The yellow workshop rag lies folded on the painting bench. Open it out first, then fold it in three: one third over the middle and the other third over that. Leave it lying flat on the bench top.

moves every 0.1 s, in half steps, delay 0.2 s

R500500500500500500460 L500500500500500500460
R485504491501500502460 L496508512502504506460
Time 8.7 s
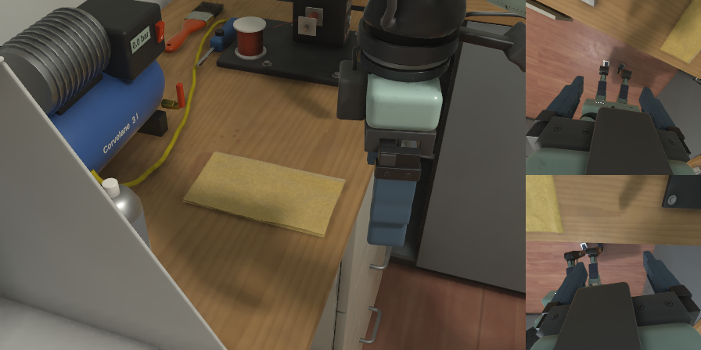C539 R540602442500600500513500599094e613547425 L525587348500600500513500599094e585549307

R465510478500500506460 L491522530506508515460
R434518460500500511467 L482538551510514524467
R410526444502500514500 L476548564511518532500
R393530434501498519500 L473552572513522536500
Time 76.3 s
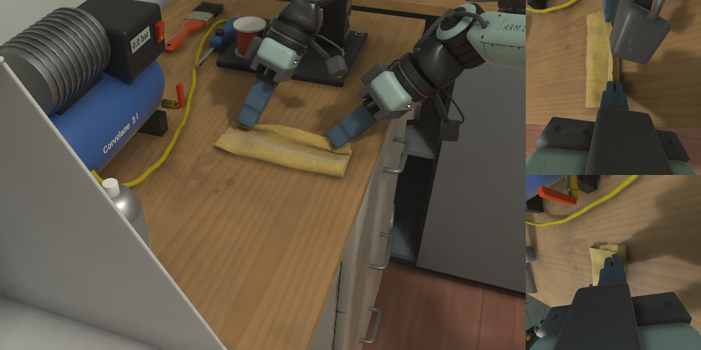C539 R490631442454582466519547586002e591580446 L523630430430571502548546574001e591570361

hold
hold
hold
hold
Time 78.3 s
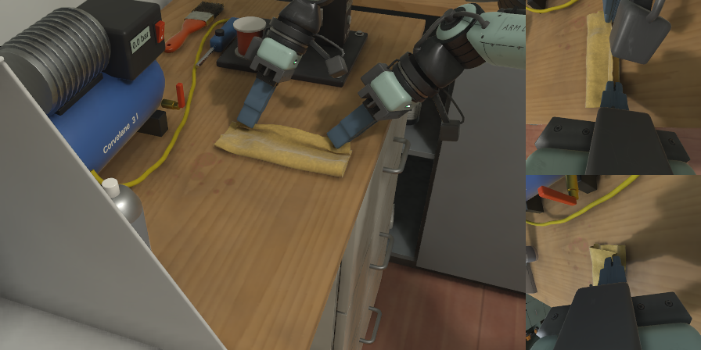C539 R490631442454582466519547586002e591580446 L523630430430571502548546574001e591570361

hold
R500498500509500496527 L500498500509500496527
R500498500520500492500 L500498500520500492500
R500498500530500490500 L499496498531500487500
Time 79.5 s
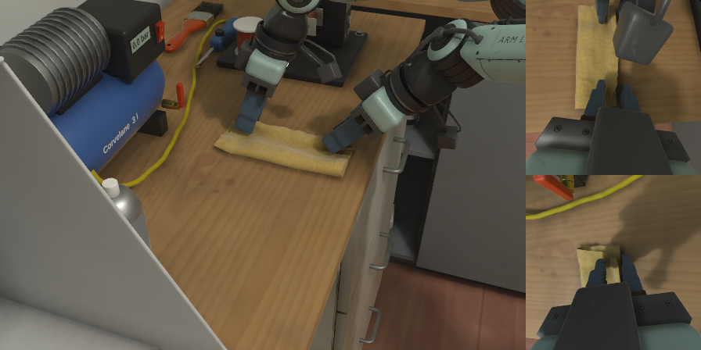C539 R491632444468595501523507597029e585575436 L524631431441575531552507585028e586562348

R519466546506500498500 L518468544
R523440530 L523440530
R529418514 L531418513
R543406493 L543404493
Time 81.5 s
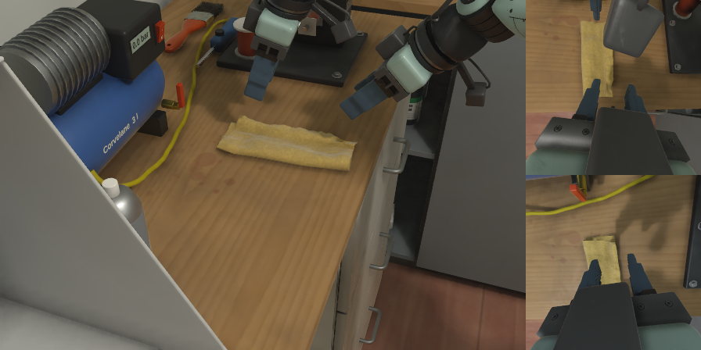C539 R494617442470595507524500597046e587568431 L528616431441574532547500588042e590556344

R475560486 L481558490
R490554496 L494552496
R497548499 L500546500e490512508
R500534500 L500530500
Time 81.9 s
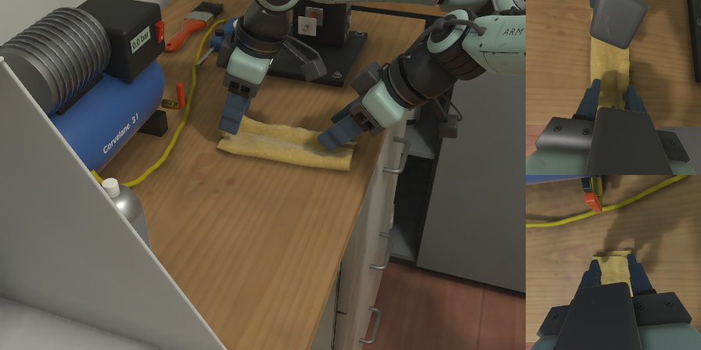C539 R486628438470595507524500597046e578577427 L522627428440574529544500590042e587559346

R500514500 L500512500
R500486500 L500486500
R503462501 L502464499
R503442503 L503444497
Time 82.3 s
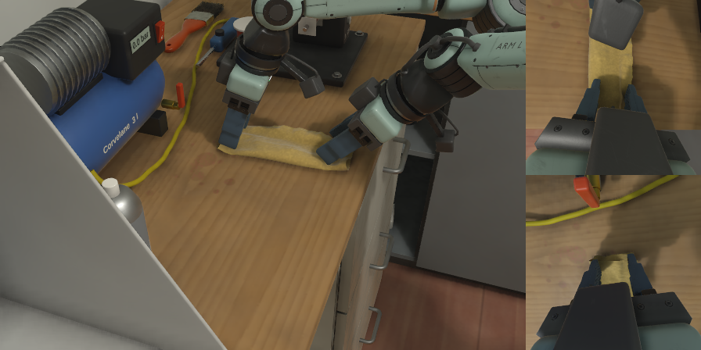C539 R485633438470595507524500597046e578578429 L522632428440574529544500590042e586561347

R511430506 L505434491
R527426519e523476508 L515428479
R546424533 L526424463
R559424545 L537422453
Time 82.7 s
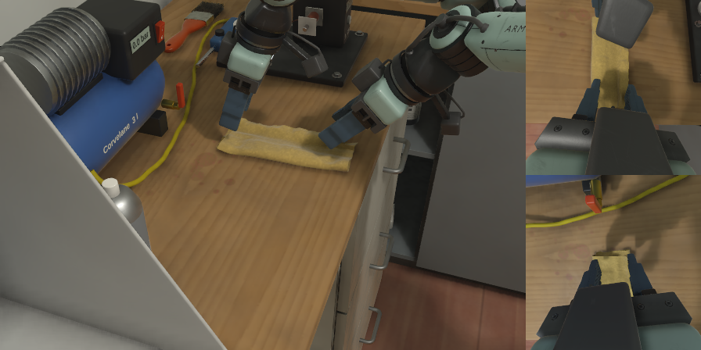C539 R486624439470595507524500597046e578577427 L522623427440574529544500590042e586559344

R564426545 L540424449
R554438536 L533438459
R542456528 L524456469
R522476517 L512476482
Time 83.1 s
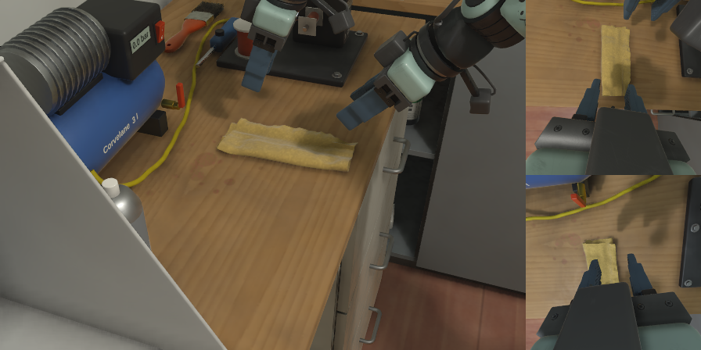C539 R496611446470595507524500597046e585570431 L528610419440574530544500590042e590551335

R510490509
hold
hold
hold
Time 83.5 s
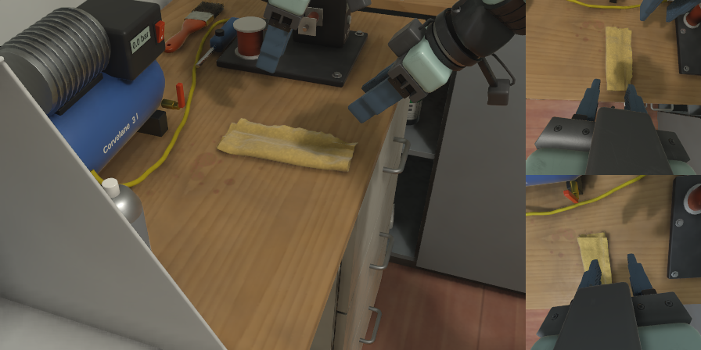C539 R500607448470595507524500597046e590566432 L530606416440574529544500590042e592548330

hold
R500500500 L500500500
hold
hold
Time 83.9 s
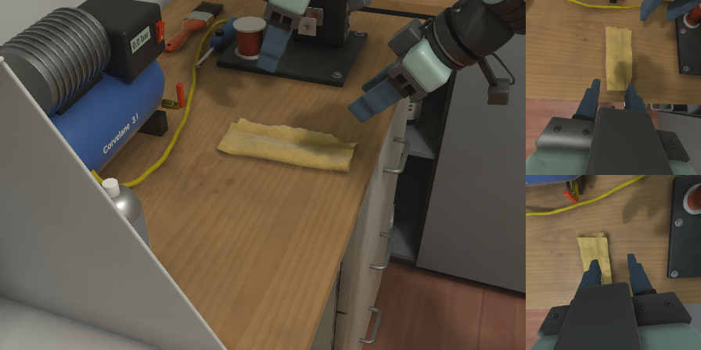C539 R500607448470595507524500597046e590566432 L530606416440574529544500590042e592548330

hold
hold
hold
hold
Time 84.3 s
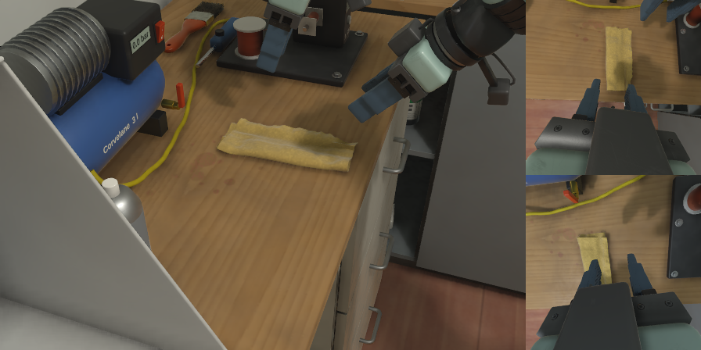C539 R500607448470595507524500597046e590566432 L530606416440574529544500590042e592548330

hold
hold
hold
hold
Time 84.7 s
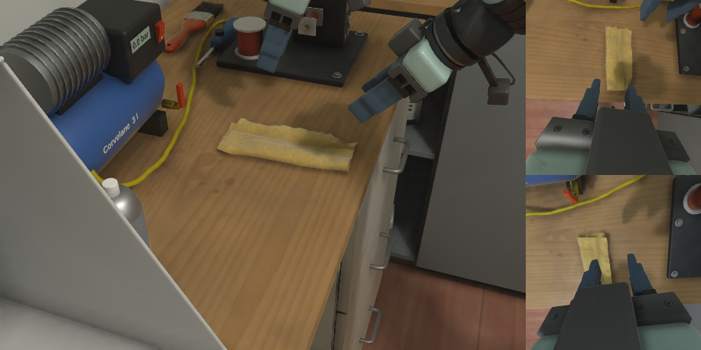C539 R500607448470595507524500597046e590566432 L530606416440574529544500590042e592548330

hold
hold
hold
hold
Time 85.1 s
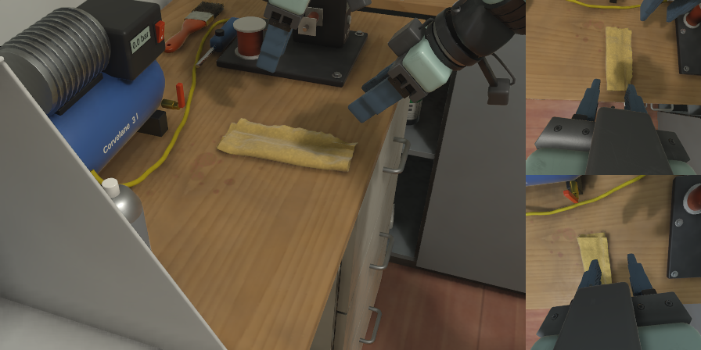C539 R500607448470595507524500597046e590566432 L530606416440574529544500590042e592548330

done
